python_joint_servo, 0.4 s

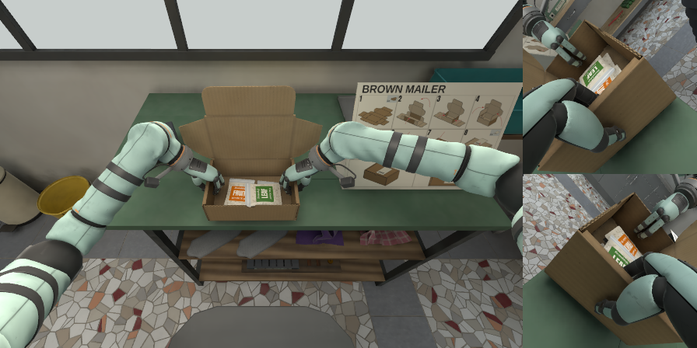R joints 66 51 -72 95 116 -58 -28, 456 -88 898, -1 0 -100, 0 100 0, 3, tips 12 33 104, 18 48 104, 1 49 104. L joints 36 33 -22 95 108 -106 -18, 456 138 898, -1 -1 -100, 0 100 -1, 3, tips 12 -32 104, 17 -47 104, 2 -47 105. Torso joints 286. Base. Head 0 47. Camera 115 0 1408, 62 0 -79, 0 -100 0
right.servo_j([1.150, 0.889, -1.256, 1.660, 2.033, -1.005, -0.494])
right.gripper.move(0.003)
right.move_thumb(0.012, 0.033, 0.104)
right.move_index(0.018, 0.048, 0.104)
right.move_middle(0.001, 0.049, 0.104)
left.servo_j([0.631, 0.573, -0.383, 1.656, 1.879, -1.842, -0.322])
left.gripper.move(0.003)
left.move_thumb(0.012, -0.032, 0.104)
left.move_index(0.017, -0.047, 0.104)
left.move_middle(0.002, -0.047, 0.105)
torso.move(0.286)
base.move(0.000, 0.000, 0.000)
head.move(0.002, 0.822)

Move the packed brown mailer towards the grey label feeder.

right.servo_j([1.129, 0.827, -1.244, 1.540, 2.048, -1.016, -0.577])
right.gripper.move(0.000)
right.move_thumb(0.018, 0.068, 0.081)
right.move_index(0.016, 0.024, 0.091)
right.move_middle(0.005, 0.034, 0.096)
left.servo_j([0.653, 0.530, -0.381, 1.540, 1.834, -1.815, -0.414])
left.gripper.move(0.000)
left.move_thumb(0.018, -0.069, 0.080)
left.move_index(0.016, -0.023, 0.090)
left.move_middle(0.005, -0.033, 0.097)
head.move(0.000, 0.821)
